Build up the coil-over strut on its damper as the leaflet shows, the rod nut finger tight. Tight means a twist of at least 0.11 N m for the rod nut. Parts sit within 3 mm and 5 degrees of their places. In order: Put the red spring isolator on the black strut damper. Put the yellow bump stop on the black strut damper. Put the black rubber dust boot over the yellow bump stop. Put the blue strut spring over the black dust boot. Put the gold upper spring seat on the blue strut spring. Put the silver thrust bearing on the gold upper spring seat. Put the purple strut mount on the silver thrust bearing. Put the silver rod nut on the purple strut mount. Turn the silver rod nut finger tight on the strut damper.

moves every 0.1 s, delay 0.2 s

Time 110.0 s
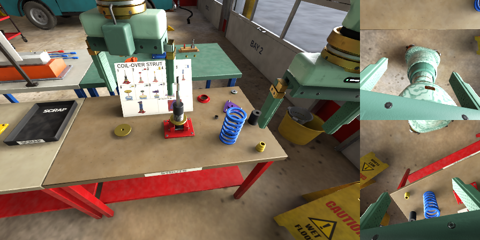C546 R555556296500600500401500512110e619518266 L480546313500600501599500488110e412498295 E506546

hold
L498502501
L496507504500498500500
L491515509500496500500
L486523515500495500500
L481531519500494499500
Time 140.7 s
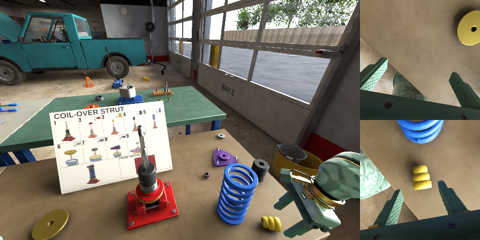C530 R573618308470595506519500598062e630531256 L401598272499600500560500580110e375537205 E467530

R499515501500503500500
R499509500
R500504499501501500500
hold
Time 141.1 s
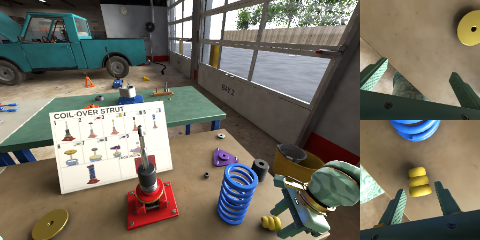C530 R572625308470595507523501597051e631535260 L401598272499600500560500580110e375537205 E467530

hold
R500499500500500500460
R500499500500500500460
R500499500500500500463
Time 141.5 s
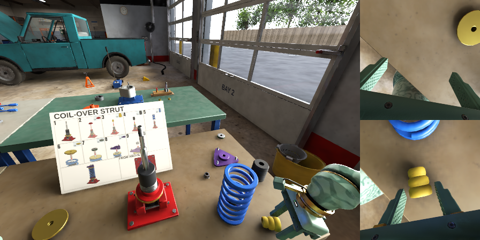C530 R572627308470595508524500597051e631535260 L401598272499600500560500580110e375537205 E467530

hold
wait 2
R502496500500501500500
R504491502500503500500
R508489506499513499500
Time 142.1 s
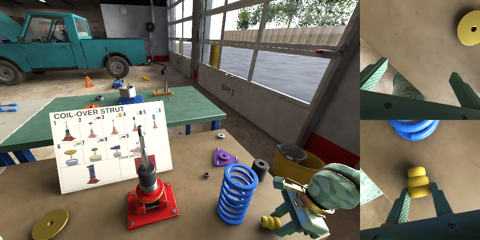C530 R572626308470595508524500597036e631535260 L401598272499600500560500580110e375537205 E467530

R512489510499524498500e501501487
R513492512499531497500e501505489
R512495512498533496500e501507497
R511498512497534495500e501508505
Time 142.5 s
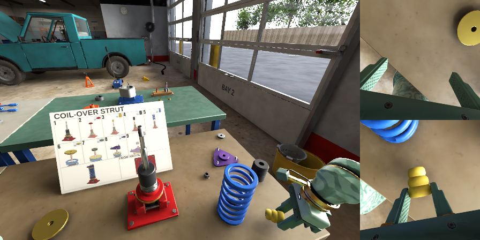C530 R576622311474596513547501588036e631534257 L401598272499600500560500580110e375537205 E467530

R510499511495534494500e501508512
R508499510494534495500e500508517
R507499508494534496500e499508518
R506499506494534496500e499508518
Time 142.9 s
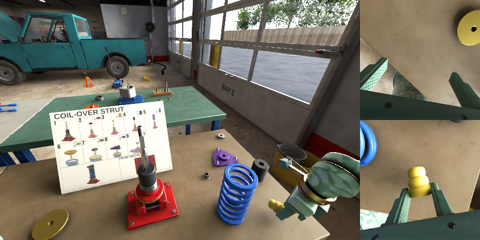C530 R580621316488598516583501556036e631537258 L401598272499600500560500580110e375537205 E467530

R504499504494534497500e499508517
R502500502494534499500e499508514
R501500501496535500500
R501500500499535500500
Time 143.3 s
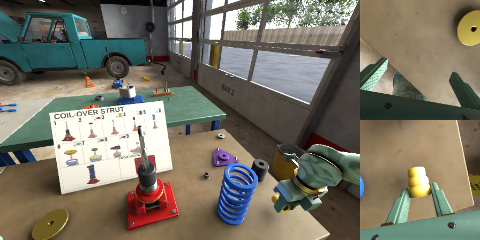C530 R582621318498599511599500516036e631541265 L401598272499600500560500580110e375537205 E467530

R500499500501535499500
R500499500503534498500e500507503
R501500500505534497500
R501500500506534496500
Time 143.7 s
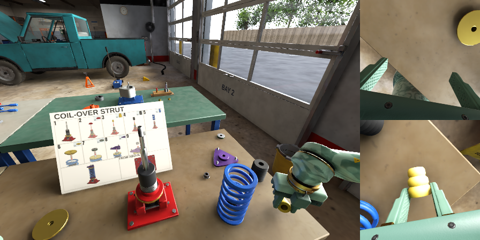C530 R583621319504600508592500460036e631543268 L401598272499600500560500580110e375537205 E467530

R501500499506533494500
R501502500506531493500e496507518
R501504500505529494500
R500506499503524496500
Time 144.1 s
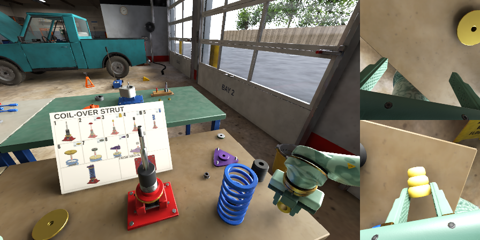C530 R583622319515598512563499422036e631545271 L401598272499600500560500580110e375537205 E467530

R500508499501518497500
R500509499500510498500
R501508500
hold
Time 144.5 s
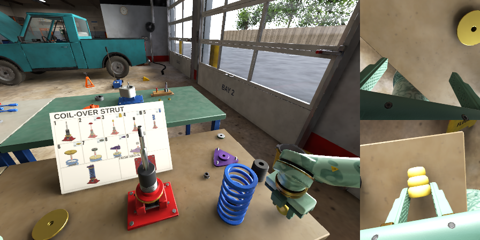C530 R583625319524597509535500406036e629548278 L401598272499600500560500580110e375537205 E467530

R500501499500500501511
hold
hold
hold
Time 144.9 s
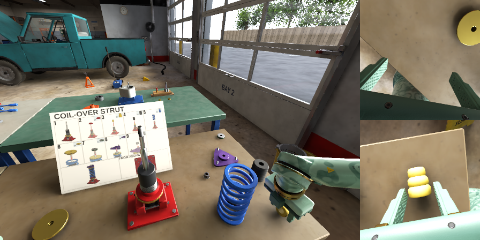C530 R583626319524597508534499406047e628548280 L401598272499600500560500580110e375537205 E467530

hold
R500499500499500503500
R500499500498500507500
R501500499495500514500
R501500499493500520500e507507469
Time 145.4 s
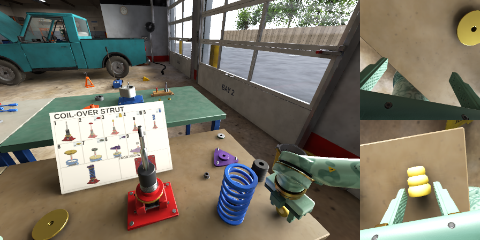C530 R583626319521597507534499406047e629548279 L401598272499600500560500580110e375537205 E467530

R500499500491501524500
R499499500490501527500
R500499500490500528500e502513481
R500499499491500528500
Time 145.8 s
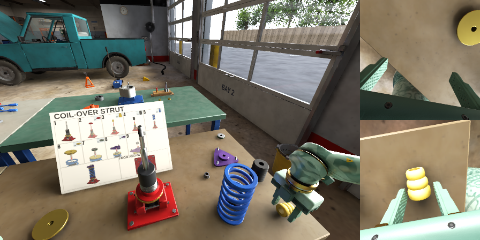C530 R583626319498600498534499406047e631550268 L401598272499600500560500580110e375537205 E467530

R500500499490500527500
R500500499490501526500
R500499500492501523500e498512505
R500499499493500519500
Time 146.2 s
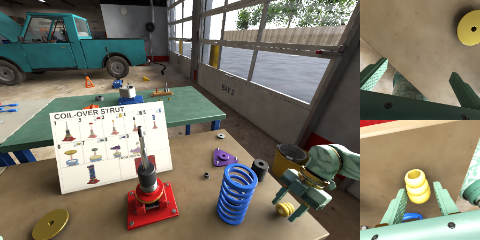C530 R583626319459590485534500406047e631555263 L401598272499600501560500580110e375537205 E467530

R500499499495500513500
R500499500497500508500
R500499500499500504500
hold
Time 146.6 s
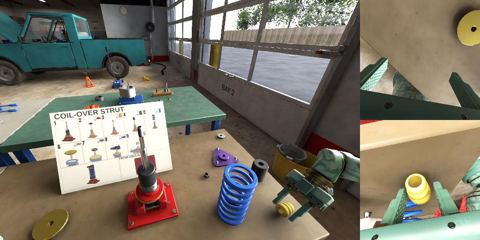C530 R583626319435572476534500406047e631558266 L401598272499600500560500580110e375537205 E467530

hold
R501501500
R501502500500500500460
R501501500500500500460
R501500500500500500461
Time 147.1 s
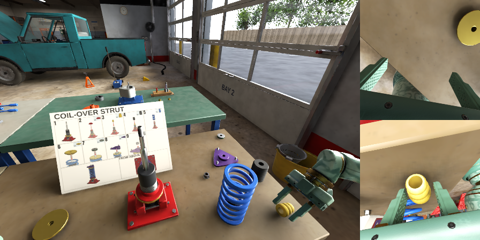C530 R583626319434571476534500406047e630559267 L401598272499600500560500580110e375537205 E467530

hold
R500500500
hold
hold
hold
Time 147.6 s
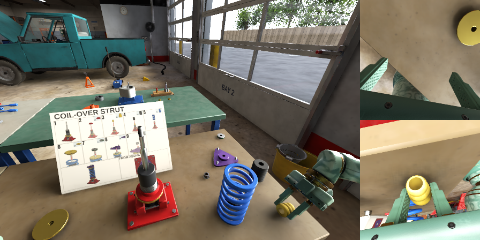C530 R583626319433571476534500406037e630559267 L401598272499600500560500580110e375537205 E467530

hold
R500494500
R500487500
R499475500501499500500
R498464500504496502500e502493491
R497455501511487505500e502493491
R495451501517479509500e501494496
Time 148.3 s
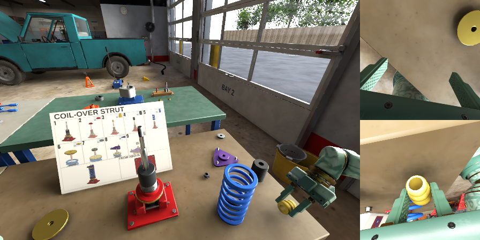C530 R583621319434571476534500406037e631557265 L401598272499600500560500580110e375537205 E467530

R493449501520475511500e501493498
R491449501521474511500e500495503
R488449501522474511500
R485450501522474512500
